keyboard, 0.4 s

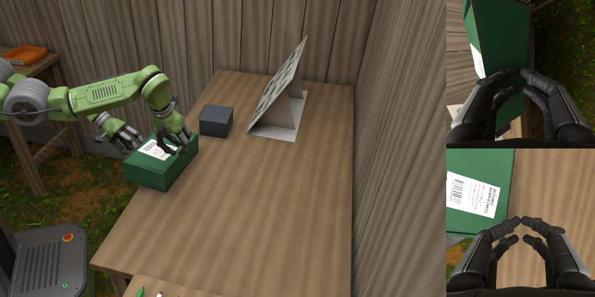R -135 700 904, 19 96 18, 96 -15 -22, 0, tips 19 -7 147, 18 9 147, -18 11 146, -18 -11 146. L -298 826 1044, 74 59 -33, -54 81 24, 0, tips 18 6 147, 18 -9 147, -18 -11 147, -18 12 147. Base. Camera 1640, 0 61 79, 100 0 0

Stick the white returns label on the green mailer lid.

R> d30 f12 w19 k5 q1 l2 index 0 -3 0 middle 0 -5 0 ring 0 5 0 L> d41 f2 s20 k1 q3 l1 index 0 3 -1 middle 0 4 0 ring 0 -2 0
